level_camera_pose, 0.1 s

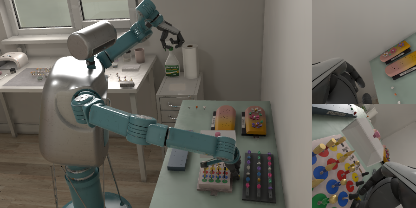R 221 863 1084, 27 96 -1, 23 -6 97, 7, tips 15 31 125, 15 62 126, 6 44 74. L 29 543 1617, 0 100 0, -100 0 -9, 7, tips 18 -31 106, 18 -63 108, 7 -43 74. Base. Camera 879, -4 45 89, 100 9 0
R555716521527596499523494597007t500500500i500500500m500500500 L507636654500600500400500491007t500500500i500500500m500500500 B500500500

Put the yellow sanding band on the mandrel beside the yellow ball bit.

R555715521527596499523494597008t500499500i500501500m500499501 Li501500500
